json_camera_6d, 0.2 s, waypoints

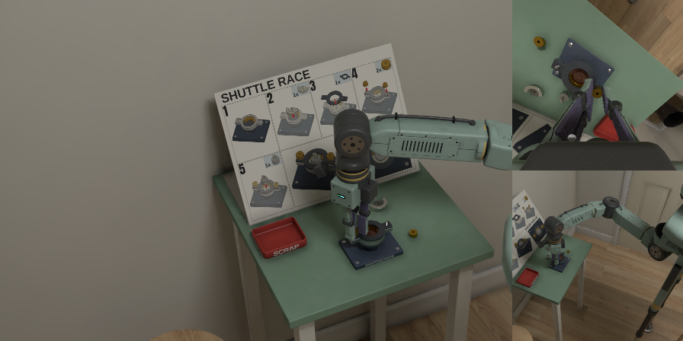R 199 118 1738, 9 76 64, -59 56 -58, 15. Base. Camera 1304, -9 -76 -64
{"arm": {"position": [0.199, 0.118, 1.738], "rotation": [0.803, 0.327, -0.499, -0.590, 0.559, -0.583], "gripper": 0.015}, "base": [0.000, 0.000, 0.000]}

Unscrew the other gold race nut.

{"arm": {"position": [0.199, 0.118, 1.739], "rotation": [0.870, 0.255, -0.422, -0.485, 0.595, -0.641], "gripper": 0.025}, "base": [0.000, 0.000, 0.000]}
